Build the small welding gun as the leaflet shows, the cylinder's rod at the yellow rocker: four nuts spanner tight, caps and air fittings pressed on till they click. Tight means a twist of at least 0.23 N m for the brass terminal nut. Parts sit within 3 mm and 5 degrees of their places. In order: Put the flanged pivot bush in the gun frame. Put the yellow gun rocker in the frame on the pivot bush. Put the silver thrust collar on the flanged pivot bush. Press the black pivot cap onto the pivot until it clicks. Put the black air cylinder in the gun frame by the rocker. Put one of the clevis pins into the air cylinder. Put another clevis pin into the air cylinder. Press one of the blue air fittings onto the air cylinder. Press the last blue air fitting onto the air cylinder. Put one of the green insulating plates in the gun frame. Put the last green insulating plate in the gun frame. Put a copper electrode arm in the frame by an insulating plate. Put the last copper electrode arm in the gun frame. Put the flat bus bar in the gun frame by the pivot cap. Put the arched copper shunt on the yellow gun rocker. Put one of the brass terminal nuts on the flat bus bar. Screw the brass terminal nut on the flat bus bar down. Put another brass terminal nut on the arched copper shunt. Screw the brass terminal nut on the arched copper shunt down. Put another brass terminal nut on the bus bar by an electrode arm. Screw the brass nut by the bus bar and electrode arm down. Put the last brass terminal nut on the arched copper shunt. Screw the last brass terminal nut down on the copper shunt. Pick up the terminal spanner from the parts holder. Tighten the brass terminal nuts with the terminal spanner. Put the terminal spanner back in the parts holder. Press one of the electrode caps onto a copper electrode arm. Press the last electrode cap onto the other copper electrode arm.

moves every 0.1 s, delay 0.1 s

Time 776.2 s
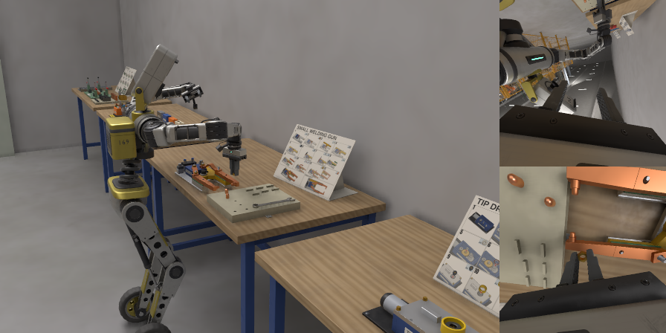C517 R480675796500600499419501559016e469605726 L427600881521506402589457516056e345607928

R477496536500483500500
R478496536500483500500
R478496536501483501500
R478496536501483501500e504494537
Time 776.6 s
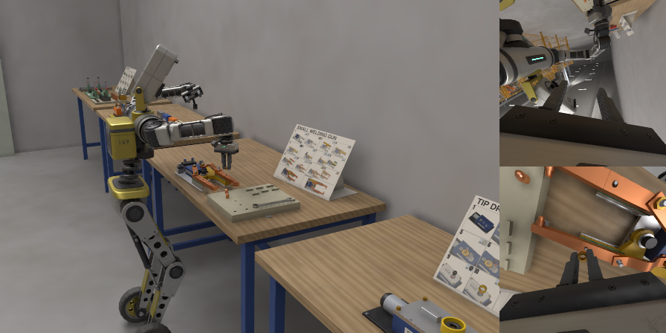C517 R470673812500600499407500536016e473604741 L427600881521506402589457516056e345607928

R479496535500484500500
R482500529500486500500
R487504521501490500500
R493504512501495500500
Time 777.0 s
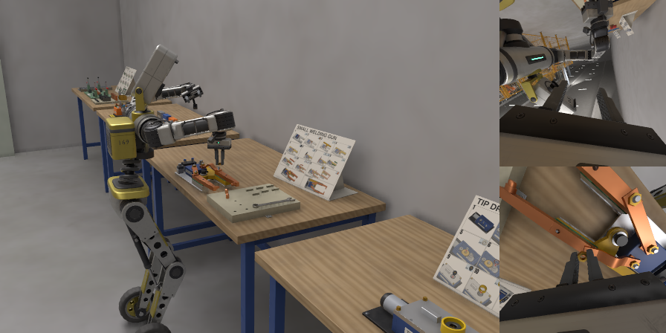C517 R462673825500600500401500516016e473603755 L427600881521506402589457516056e345608928

R497501505500498500500
hold
R500500500
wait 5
R500505501
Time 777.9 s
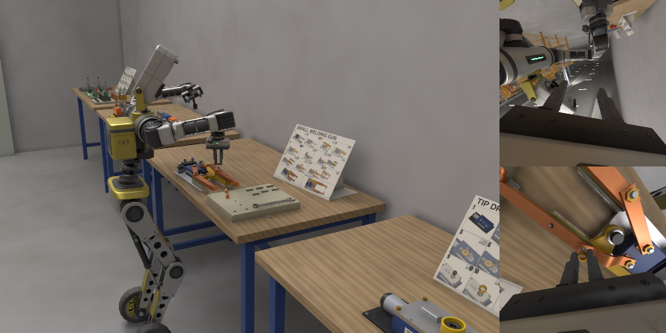C517 R461674826500600500401500514016e473603757 L427600881521506402589457516056e345608928

R500509501
R500509501
R500507500
R500507500
